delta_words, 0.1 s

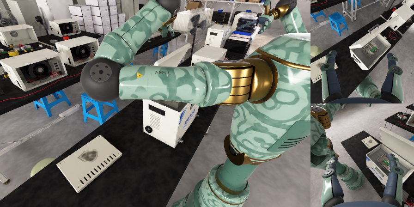R 381 127 665, -83 45 -34, -36 3 93, 83, tips 0 -50 96, 0 49 97. L 19 143 583, -6 65 76, 97 -13 19, 83, tips 0 50 96, 0 -49 97. Camera 803, 2 61 79, 100 -3 0

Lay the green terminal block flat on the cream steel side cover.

R right 0 tipaway 0 L right 29 down 32 away 31 tipnear 4 ccw 7 tipright 1
